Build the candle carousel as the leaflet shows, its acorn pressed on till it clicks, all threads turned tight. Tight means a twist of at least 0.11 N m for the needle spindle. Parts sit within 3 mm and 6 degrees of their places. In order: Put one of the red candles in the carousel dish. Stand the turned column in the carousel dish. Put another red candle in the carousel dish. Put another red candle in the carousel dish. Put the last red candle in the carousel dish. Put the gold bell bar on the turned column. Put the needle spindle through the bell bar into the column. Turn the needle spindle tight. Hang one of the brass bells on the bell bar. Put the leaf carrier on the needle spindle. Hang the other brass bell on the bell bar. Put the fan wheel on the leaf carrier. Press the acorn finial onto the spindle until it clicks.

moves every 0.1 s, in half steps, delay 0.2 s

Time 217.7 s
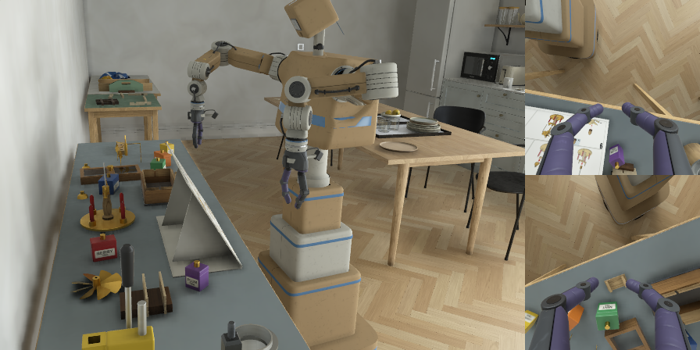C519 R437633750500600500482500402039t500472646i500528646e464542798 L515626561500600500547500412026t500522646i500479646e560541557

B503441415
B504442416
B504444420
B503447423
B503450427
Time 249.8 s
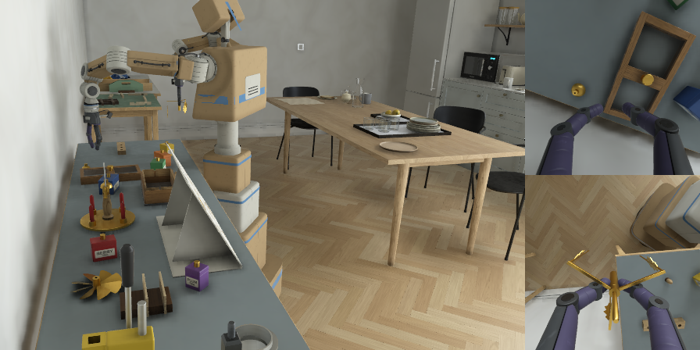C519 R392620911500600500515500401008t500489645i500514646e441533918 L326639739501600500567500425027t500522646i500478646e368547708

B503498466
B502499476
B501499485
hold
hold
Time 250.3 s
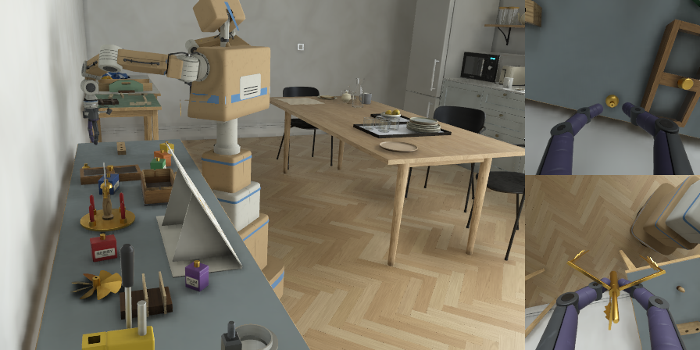C519 R407620922500600500502500400008t500489645i500514646e459533922 L319639760500600500556500417027t500522646i500478646e355547726

hold
L490506490500514500500
L479514482500532500500
L471526478500548500500
L472534480501558501500e495532523
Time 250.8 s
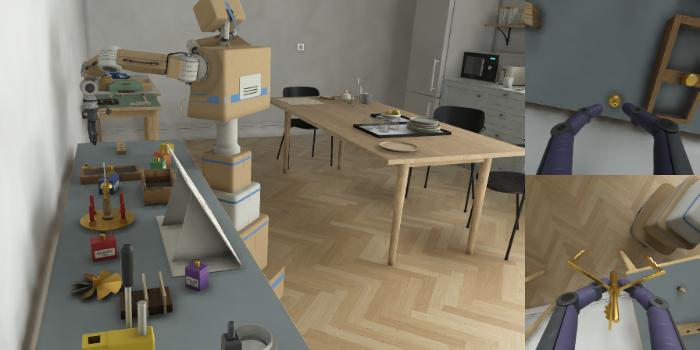C519 R407620922500600500502500400008t500489645i500514646e459533922 L316641758501600500547499412027t500522646i500478646e354548727

L476542482500562503500e496542521
L483546483500560503500e496542521
L489540489501548501500e497536523
L496530493501532501500e499530516
L500516497499516501500
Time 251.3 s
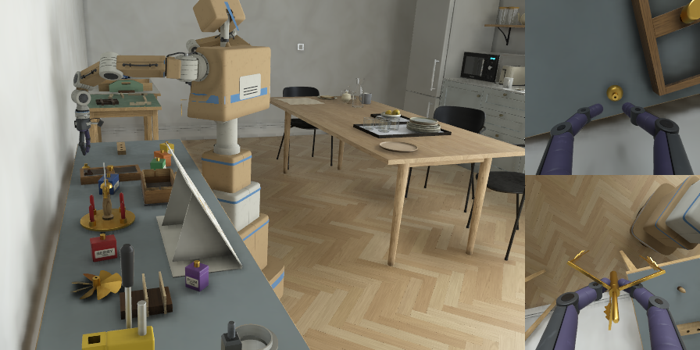C519 R407620922500600500502500400008t500489645i500514646e459532922 L310652754501600500498500400027t500522646i500478646e354556731

hold
hold
hold
hold
hold
L503496503
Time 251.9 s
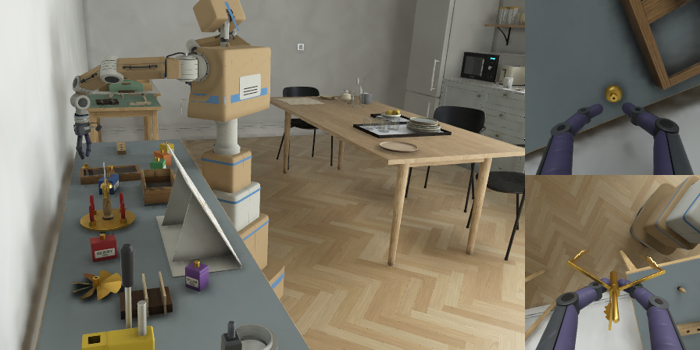C519 R407620922500600500502500400008t500489645i500514646e459533922 L310654754500600500491500400027t500522646i500478646e354558732

hold
hold
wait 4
L506508494501500501500
L507520493
L507530493
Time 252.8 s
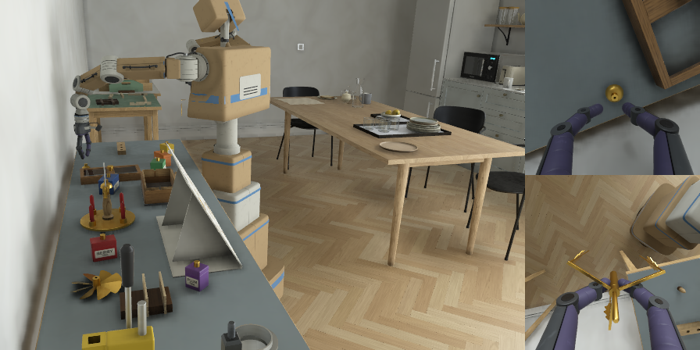C519 R407620922500600500502500400008t500489645i500514646e459533922 L310655754500600500491500400027t500522646i500478646e354558732

L506532497
L504530499
L503522500
L504510499
hold
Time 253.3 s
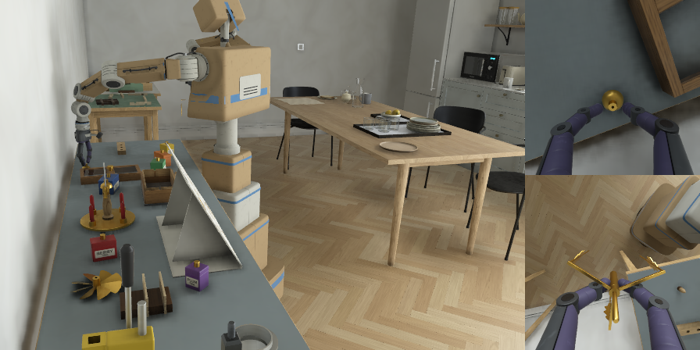C519 R407620922500600500502500400008t500489645i500514646e459533922 L310663753500600500491500400027t500522646i500478646e354564733

hold
L503496500t500495500i500505500
hold
hold
Lt500495500i500505500
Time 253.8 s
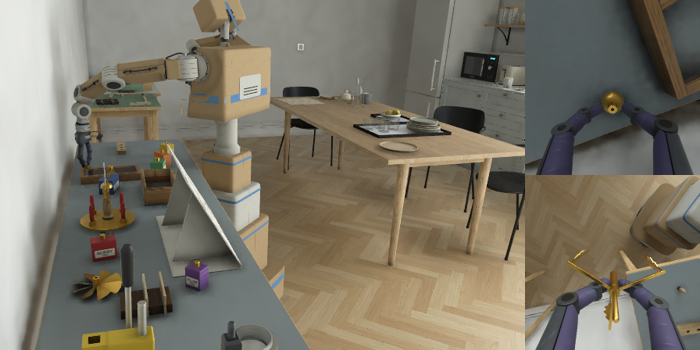C519 R407620922500600500502500400008t500489645i500514646e459533922 L310663753500600500491500400023t500520646i500480647e354564733

Li500505500
Lt500495500i500505500
Lt500495500i500505500
Lt500499500i500502500
Lt500497498i500507497
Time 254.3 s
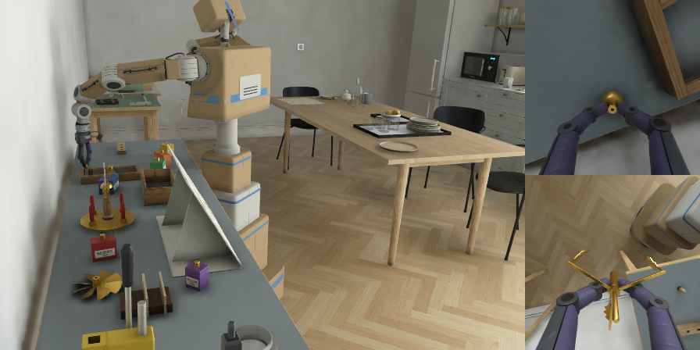C519 R407620922500600500502500400008t500489645i500514646e459533922 L310663753500600500491500400011t500514646i500486647e354564733

Lt500494497i500511495
Lt500492496i500512494
Lt500492497i500512495
Li500511496
hold
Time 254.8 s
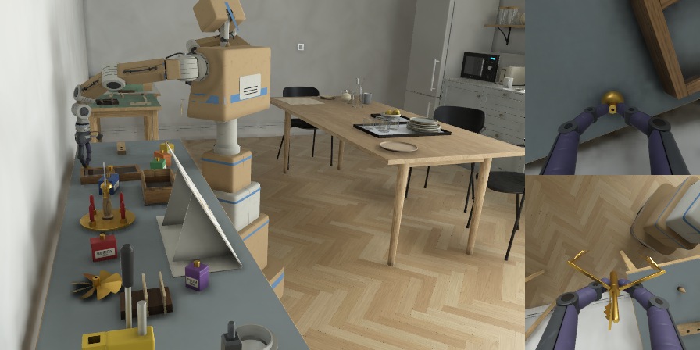C519 R407620922500600500502500400008t500489645i500514646e459533922 L310663753500600500491500400008t500513646i500488646e354564733

hold
L504480499
L504462499500502500500
L506438497500516500500
L510422496500534500500
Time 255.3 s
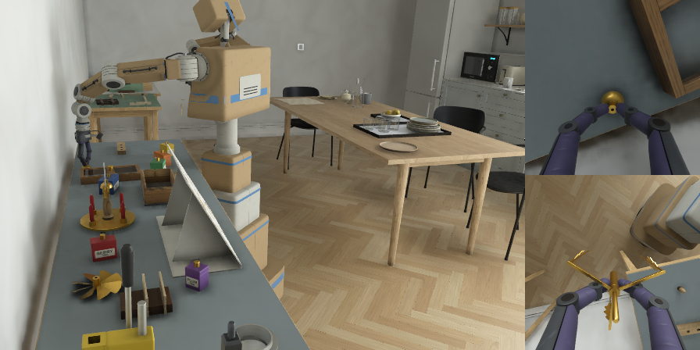C519 R407620922500600500502500400008t500489645i500514646e459533922 L310660753500600500491500400008t500513646i500488646e354562732

L513416496500548500500
L514418494499556499500
L514422494499556499500
L514430494499548499500
L513446496500534500500
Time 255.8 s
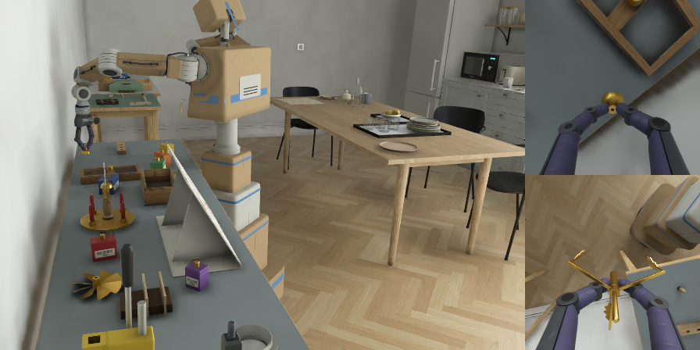C519 R407620922500600500502500400008t500489645i500514646e459533922 L312640752499600500452500412008t500513646i500488646e355548725

L511464494501520499500
Rt500506498i500488495 L508480497
L504492499499502499500
hold
hold
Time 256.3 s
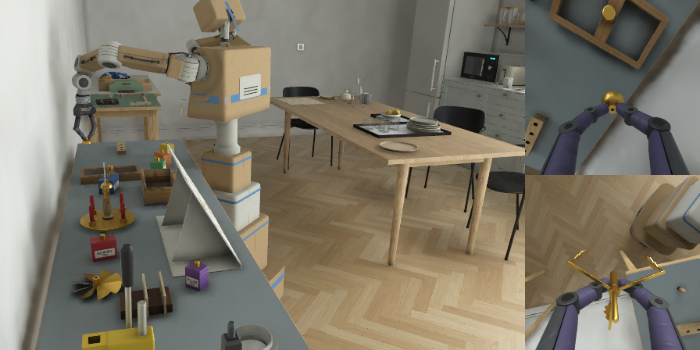C519 R407620921500600500502500400008t500489646i500514646e459533922 L314632751500600501437501422008t500513646i500488646e356543722

hold
R504486499e496504501 L503488500e497508503
R503472500e496502507 L503472500e496504501
R501456499e494492506 L504454499e496488501
R503446497i500490496e493484504 L506446500e497478506
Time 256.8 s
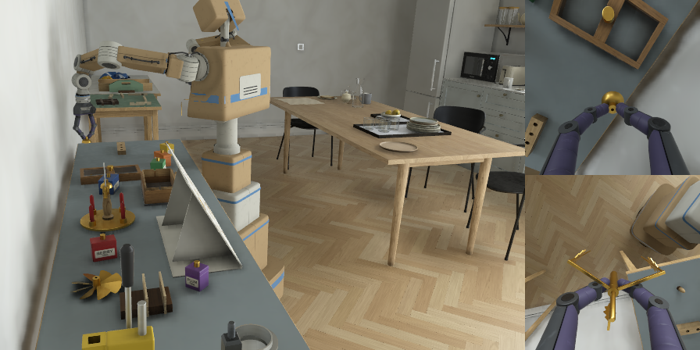C519 R407618922500600500502500400008t500489646i500514646e459533922 L313631751500600500437500422008t500513646i500488646e356543722

R504442499e494474500 L504442499e499474507
R503450500e493470499 L503450500e497474509
R503458500e491464497 L503456500e496474510
R501456499e493458496 L504456501e497470511
R504458499e493458496 L504458501e499466510
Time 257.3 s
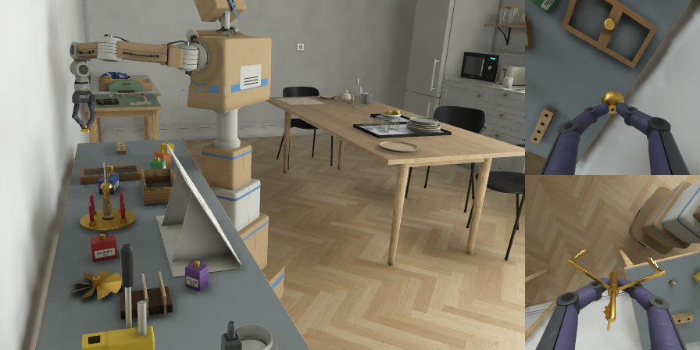C519 R407605922500600500502500400008t500489646i500514646e459526924 L314617751500600500437500422008t500513646i500488646e356536721

R504470499e494468497 L504470499e499470510
hold
L503496500
hold
hold
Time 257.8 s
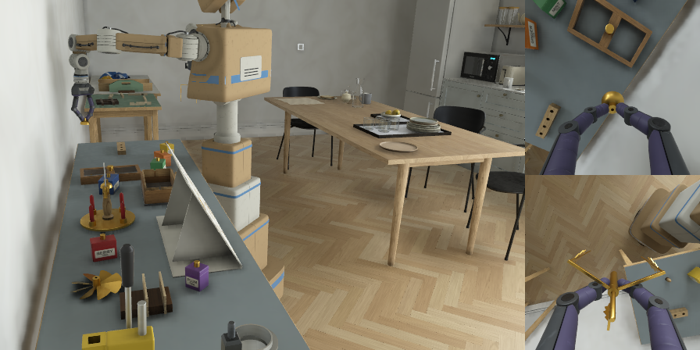C519 R407599922500600500502500400008t500489646i500514646e459519924 L314612751500600500437500422008t500513646i500488646e356530721

hold
B499500500
B493502502
B485505505
B475508509
